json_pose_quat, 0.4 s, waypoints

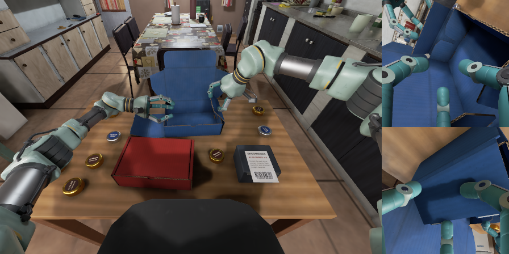R 646 -119 128, 33 31 -89, -46 88 13, 60, tips 0 -42 146, 29 12 143, -34 23 146. L 628 86 100, 7 -98 -19, -85 4 -52, 42, tips 0 27 146, 27 -16 147, -23 -17 146. Base. Head 0 45. Camera 105 0 518, 71 0 -71, 0 -100 0
{"right": {"position": [0.646, -0.119, 0.128], "rotation": [0.203, -0.218, 0.947, 0.118], "gripper": 0.060, "thumb": [0.000, -0.042, 0.146], "index": [0.029, 0.012, 0.143], "middle": [-0.034, 0.023, 0.146]}, "left": {"position": [0.628, 0.086, 0.100], "rotation": [0.290, 0.399, -0.659, 0.568], "gripper": 0.042, "thumb": [0.000, 0.027, 0.146], "index": [0.027, -0.016, 0.147], "middle": [-0.023, -0.017, 0.146]}, "base": [0.000, 0.000, 0.000], "head": [0.001, 0.785]}

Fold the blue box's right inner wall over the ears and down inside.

{"right": {"position": [0.651, -0.101, 0.091], "rotation": [0.078, -0.078, 0.984, 0.140], "gripper": 0.086, "thumb": [0.000, -0.046, 0.147], "index": [0.047, 0.030, 0.147], "middle": [-0.041, 0.024, 0.146]}, "left": {"position": [0.627, 0.086, 0.091], "rotation": [0.290, 0.399, -0.658, 0.569], "gripper": 0.047, "thumb": [0.000, 0.031, 0.146], "index": [0.027, -0.015, 0.146], "middle": [-0.026, -0.015, 0.146]}}
